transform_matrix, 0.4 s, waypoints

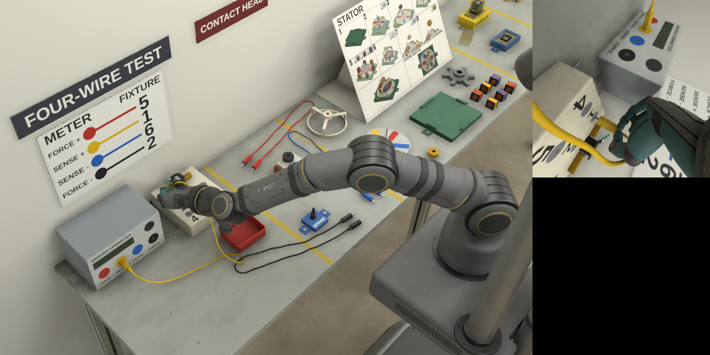R 638 334 83, 78 -47 -42, 52 85 1, 0, tips 15 30 90, 16 45 92, 6 37 56. Base. Camera -195 863 1130, 49 -49 -72, -71 -70 -1
matrix: -0.352 0.524 0.775 0.638 0.223 0.852 -0.474 0.334 -0.909 0.006 -0.417 0.083; gripper: 0.000; thumb: 0.015 0.030 0.090; index: 0.016 0.045 0.092; middle: 0.006 0.037 0.056
base: 0.000 0.000 0.000

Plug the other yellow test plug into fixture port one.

matrix: -0.353 0.524 0.775 0.636 0.222 0.852 -0.474 0.331 -0.909 0.005 -0.417 0.071; thumb: 0.016 0.040 0.085; index: 0.018 0.035 0.086; middle: 0.006 0.037 0.054
